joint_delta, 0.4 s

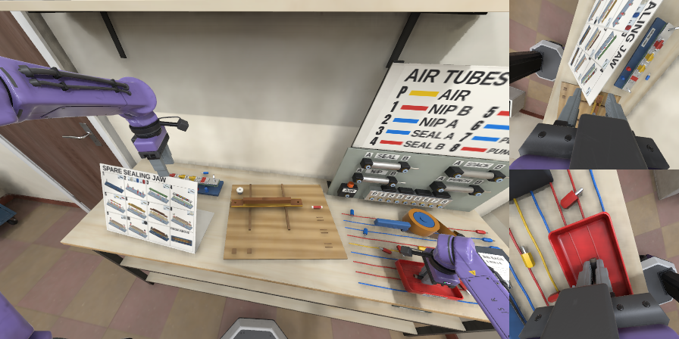R joints 148 125 27 103 10 110 -114, 328 -588 23, -6 -23 -97, -96 26 0, 11. L joints 161 9 -1 94 13 -78 120, 510 300 347, 0 0 -100, 99 14 0, 46. Torso joints 807. Base. Camera 132 4 707, 72 3 -69, 5 -100 0

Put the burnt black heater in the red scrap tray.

R501500499499501499500511 B500500500
